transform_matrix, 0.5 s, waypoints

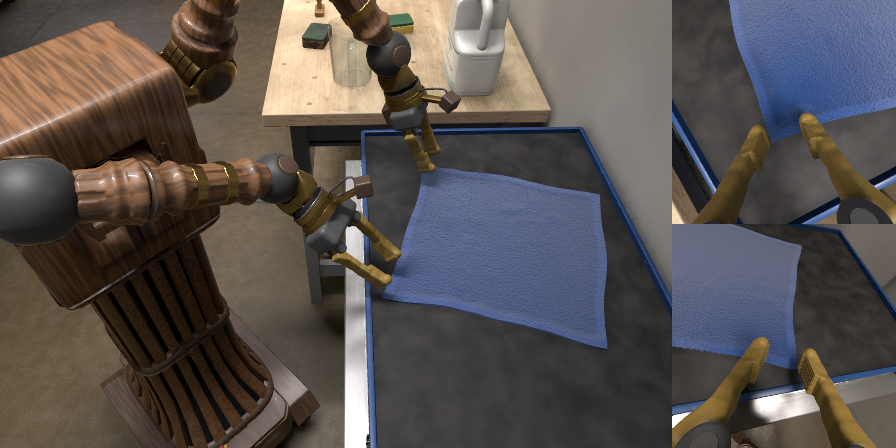R 508 220 1013, 71 34 -62, 43 -90 0, 35. L 394 467 1011, 36 18 -91, 45 -89 0, 36. Camera 804 -142 1613, -50 45 -74, 70 72 -3
right matrix: 0.558 0.426 0.712 0.508 0.262 -0.905 0.336 0.220 0.787 0.000 -0.617 1.013; gripper: 0.035
left matrix: 0.816 0.450 0.363 0.394 0.413 -0.893 0.181 0.467 0.405 0.002 -0.914 1.011; gripper: 0.036

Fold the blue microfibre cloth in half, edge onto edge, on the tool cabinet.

right matrix: 0.563 0.406 0.720 0.501 0.254 -0.914 0.316 0.215 0.786 0.005 -0.618 0.982
left matrix: 0.821 0.434 0.373 0.394 0.397 -0.901 0.174 0.465 0.411 0.005 -0.912 0.981
